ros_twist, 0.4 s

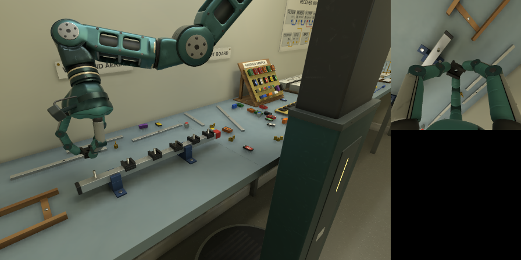R 214 479 104, 9 18 -98, 97 19 12, 28, tips 0 -21 151, 20 12 152, -19 11 152. Base. Camera -291 555 368, 71 -56 -44, -62 -78 0

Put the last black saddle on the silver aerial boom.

twist: {linear: {x: -0.093, y: 0.012, z: -0.032}, angular: {x: -0.30, y: 0.15, z: -0.36}}
gripper: {position: 0.013}
thumb: {thumb_x: 0.000, thumb_y: 0.000, thumb_z: 0.000}
index: {index_x: -0.002, index_y: 0.003, index_z: 0.000}
middle: {middle_x: 0.000, middle_y: 0.000, middle_z: 0.000}
cmd_vel: {linear: {x: 0.000, y: 0.000}, angular: {z: 0.000}}
